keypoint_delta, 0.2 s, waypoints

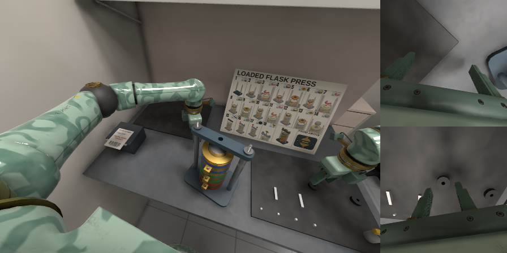R 451 474 206, 0 100 0, 100 0 9, 46. L 10 474 439, -2 100 1, 18 1 -98, 110. Base. Camera 538, 0 72 70, 100 0 0

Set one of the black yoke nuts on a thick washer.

R500502499500499501501499501 L500500500 B500500500
